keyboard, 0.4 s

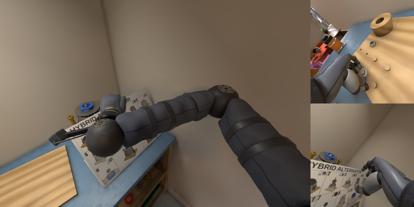R -156 302 345, -12 82 56, -18 -57 80, 32, tips 15 14 124, 15 79 126, 6 44 74, -10 40 66, -21 39 59. L -577 600 19, 0 100 0, 95 0 32, 15, tips 17 -25 107, 18 -66 108, 6 -43 70, -10 -40 62, -21 -39 56. Base. Camera 617, 0 60 80, 100 0 0

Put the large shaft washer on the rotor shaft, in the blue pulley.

R> x1 L> r7 w1 x15 middle 0 0 -4 ring 0 -1 -4 little 0 1 -3
